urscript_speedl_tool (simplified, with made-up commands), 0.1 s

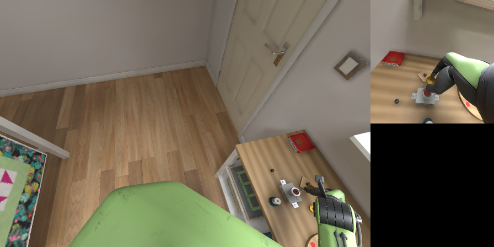R 495 635 80, 1 93 37, 100 0 -4, 12, tips 15 29 124, 15 67 125, 6 45 63, -10 42 56. Base. Camera 789, 0 86 51, 100 0 0

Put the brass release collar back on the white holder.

speedl(in_tool([-0.004, -0.001, 0.012, 0.00, 0.00, 0.00]), a=5)
rq_move(255)
set_thumb([0.000, 0.000, 0.000])
set_index([0.000, 0.000, 0.000])
set_middle([0.000, 0.000, 0.000])
set_ring([0.000, 0.000, 0.000])
set_base([0.000, 0.000, 0.00])
